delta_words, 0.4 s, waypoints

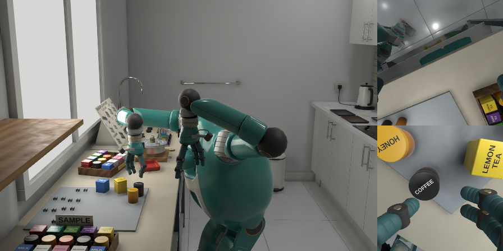R -231 612 1712, 1 100 1, -69 0 72, 46, tips 0 -32 145, 12 31 146, -12 31 146. L 4 449 1307, 0 100 0, -50 0 -86, 126, tips 0 75 145, 12 -74 147, -12 -74 147. Base. Camera 722, 0 23 97, 100 0 0

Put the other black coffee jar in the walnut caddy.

R right 10 down 8 near 20 tipnear 1 ccw 5 close 1t500500500i500500500m500500500 L right 0 tipaway 0 B500500500
